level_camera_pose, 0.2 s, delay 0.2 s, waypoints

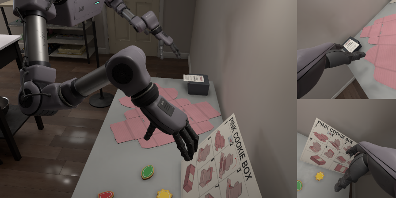R 61 416 425, 0 100 0, 95 0 -32, 96, tips 15 -12 123, 26 105 124, 5 106 125, -16 106 122, -40 102 103. L 107 537 1251, 0 100 0, -95 0 32, 71, tips 77 -46 108, 29 -133 108, 5 -132 119, -18 -122 116, -41 -106 100. Base. Camera 1506, 1 56 83, 100 -2 0
R515604356500600500595500468096t500500500i500500500m500500500r500500500l500500500 L527634563500600500405500532071t500500500i500500500m500500500r500500500l500500500 B500500500

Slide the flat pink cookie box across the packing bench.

L527634563500600500405500532029t479443467i501490489m500479484r498478481l497486487
